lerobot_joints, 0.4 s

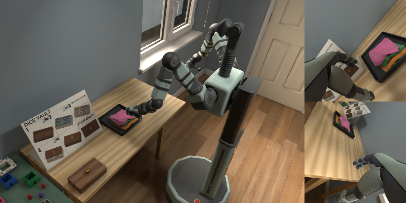R joints 137 22 -27 119 -51 -8 -77, 435 -243 151, 8 14 -99, 58 80 16, 70, tips 12 -2 104, 20 80 106, 6 80 105, -8 34 55. L joints 146 16 -52 134 -54 20 -50, 407 383 193, 18 0 -98, -98 0 -18, 71, tips 12 3 104, 20 -81 105, 5 -81 105, -9 -34 55. Torso joints 734. Base. Camera -263 1276 1194, 41 -67 -62, -82 -57 8
{"right_j1.pos": 136.8, "right_j2.pos": 21.5, "right_j3.pos": -26.9, "right_j4.pos": 118.9, "right_j5.pos": -51.2, "right_j6.pos": -7.9, "right_j7.pos": -76.9, "right_grip.pos": 87, "right_thumb_x.pos": 12.4, "right_thumb_y.pos": -2.3, "right_thumb_z.pos": 104.5, "right_index_x.pos": 20.1, "right_index_y.pos": 80.3, "right_index_z.pos": 105.7, "right_middle_x.pos": 5.6, "right_middle_y.pos": 80.5, "right_middle_z.pos": 105.0, "right_ring_x.pos": -8.3, "right_ring_y.pos": 33.9, "right_ring_z.pos": 55.3, "left_j1.pos": 146.2, "left_j2.pos": 15.7, "left_j3.pos": -52.2, "left_j4.pos": 134.2, "left_j5.pos": -53.5, "left_j6.pos": 19.8, "left_j7.pos": -50.4, "left_grip.pos": 88, "left_thumb_x.pos": 12.4, "left_thumb_y.pos": 2.6, "left_thumb_z.pos": 104.3, "left_index_x.pos": 20.2, "left_index_y.pos": -80.8, "left_index_z.pos": 105.4, "left_middle_x.pos": 5.5, "left_middle_y.pos": -80.9, "left_middle_z.pos": 105.0, "left_ring_x.pos": -8.6, "left_ring_y.pos": -34.0, "left_ring_z.pos": 55.4, "t1.pos": 734.0, "forward.pos": 0.0, "left.pos": 0.0, "turn_left.pos": 0.0}

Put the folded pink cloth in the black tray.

{"done": true}
